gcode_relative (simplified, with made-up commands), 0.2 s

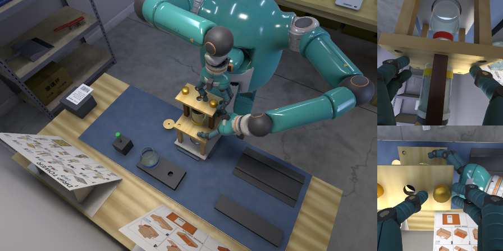R 449 13 337, 0 0 -100, 11 99 0, 37, tips 0 -28 145, 12 26 146, -12 26 146. L 448 0 192, -18 -75 -63, 98 -17 -7, 92, tips 0 55 146, 12 -54 147, -12 -53 147. Base. Camera 913 129 943, -48 -22 -85, -37 93 -3

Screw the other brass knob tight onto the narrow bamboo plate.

T1 G91 G1 X0.5 Y0.5 Z-0.3 A0.0 B-0.1 C24.1 S36.6
T2 G91 G1 X0.0 Y0.0 Z0.0 A0.0 B0.0 C0.0 S77.6
